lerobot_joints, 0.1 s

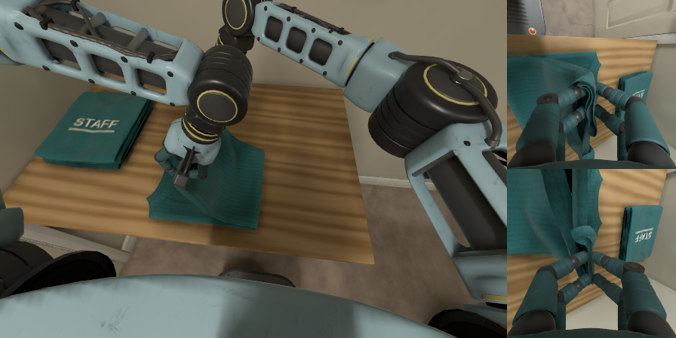R joints 95 -8 -87 51 109 -69 -34, 518 184 1037, -1 50 -86, 0 86 50, 0, tips 19 -10 129, 19 6 128, -19 8 129, -19 -8 129. L joints 124 34 -110 130 111 -103 -3, 319 183 1036, 0 50 -86, 0 86 50, 1, tips 18 9 129, 19 -7 128, -19 -8 129, -19 8 129. Torso joints 689. Base. Head 8 58. Camera 122 9 1375, 52 7 -85, 14 -99 0
{"right_j1.pos": 95.1, "right_j2.pos": -7.9, "right_j3.pos": -87.4, "right_j4.pos": 50.8, "right_j5.pos": 109.1, "right_j6.pos": -69.2, "right_j7.pos": -33.7, "right_grip.pos": 0, "right_thumb_x.pos": 18.8, "right_thumb_y.pos": -10.4, "right_thumb_z.pos": 128.8, "right_index_x.pos": 18.6, "right_index_y.pos": 5.8, "right_index_z.pos": 128.1, "right_middle_x.pos": -18.6, "right_middle_y.pos": 8.1, "right_middle_z.pos": 128.9, "right_ring_x.pos": -18.6, "right_ring_y.pos": -7.5, "right_ring_z.pos": 128.8, "left_j1.pos": 124.4, "left_j2.pos": 33.6, "left_j3.pos": -110.5, "left_j4.pos": 129.5, "left_j5.pos": 111.1, "left_j6.pos": -102.9, "left_j7.pos": -2.7, "left_grip.pos": 1, "left_thumb_x.pos": 18.5, "left_thumb_y.pos": 9.4, "left_thumb_z.pos": 128.9, "left_index_x.pos": 18.6, "left_index_y.pos": -7.3, "left_index_z.pos": 128.1, "left_middle_x.pos": -18.6, "left_middle_y.pos": -8.3, "left_middle_z.pos": 129.0, "left_ring_x.pos": -18.6, "left_ring_y.pos": 8.1, "left_ring_z.pos": 129.0, "t1.pos": 689.2, "forward.pos": 0.0, "left.pos": 0.0, "turn_left.pos": 0.0, "pan.pos": 8.0, "tilt.pos": 58.0}

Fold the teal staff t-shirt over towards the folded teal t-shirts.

{"right_j1.pos": 95.1, "right_j2.pos": -7.8, "right_j3.pos": -87.4, "right_j4.pos": 51.0, "right_j5.pos": 109.0, "right_j6.pos": -69.1, "right_j7.pos": -33.6, "right_grip.pos": 0, "right_thumb_x.pos": 18.8, "right_thumb_y.pos": 1.5, "right_thumb_z.pos": 123.6, "right_index_x.pos": 18.6, "right_index_y.pos": -12.2, "right_index_z.pos": 118.0, "right_middle_x.pos": -18.6, "right_middle_y.pos": -12.1, "right_middle_z.pos": 117.7, "right_ring_x.pos": -18.6, "right_ring_y.pos": 12.0, "right_ring_z.pos": 118.5, "left_j1.pos": 124.4, "left_j2.pos": 33.5, "left_j3.pos": -110.4, "left_j4.pos": 129.5, "left_j5.pos": 111.1, "left_j6.pos": -102.9, "left_j7.pos": -2.7, "left_grip.pos": 0, "left_thumb_x.pos": 18.4, "left_thumb_y.pos": -2.1, "left_thumb_z.pos": 123.6, "left_index_x.pos": 18.6, "left_index_y.pos": 10.1, "left_index_z.pos": 118.8, "left_middle_x.pos": -18.6, "left_middle_y.pos": 11.6, "left_middle_z.pos": 118.0, "left_ring_x.pos": -18.6, "left_ring_y.pos": -11.0, "left_ring_z.pos": 118.6, "t1.pos": 689.2, "forward.pos": 0.0, "left.pos": 0.2, "turn_left.pos": 0.0, "pan.pos": 8.2, "tilt.pos": 58.0}
